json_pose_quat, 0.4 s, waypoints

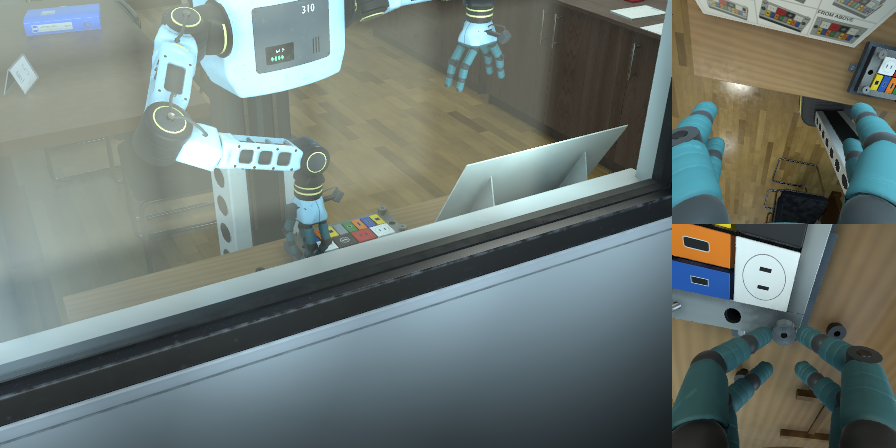R 333 -132 64, 0 -9 -100, 100 4 0, 20, tips 18 -17 131, 19 18 131, -19 18 131, -19 -19 131. L 322 361 337, 0 0 -100, 0 -100 0, 112, tips 19 66 131, 19 -66 131, -19 -66 131, -19 66 131. Base. Camera 1537 -896 966, -71 49 -51, 59 81 -3
{"right": {"position": [0.333, -0.132, 0.064], "rotation": [0.031, 0.692, 0.720, -0.030], "gripper": 0.020, "thumb": [0.018, -0.017, 0.131], "index": [0.019, 0.018, 0.131], "middle": [-0.019, 0.018, 0.131], "ring": [-0.019, -0.019, 0.131]}, "left": {"position": [0.322, 0.361, 0.337], "rotation": [0.001, 1.000, 0.000, 0.000], "gripper": 0.112, "thumb": [0.019, 0.066, 0.131], "index": [0.019, -0.066, 0.131], "middle": [-0.019, -0.066, 0.131], "ring": [-0.019, 0.066, 0.131]}, "base": [0.000, 0.000, 0.000]}

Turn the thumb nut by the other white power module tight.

{"right": {"position": [0.330, -0.133, 0.063], "rotation": [0.028, 0.745, 0.665, -0.033], "gripper": 0.016, "thumb": [0.018, -0.014, 0.131], "index": [0.019, 0.017, 0.131], "middle": [-0.019, 0.015, 0.131], "ring": [-0.019, -0.016, 0.131]}}
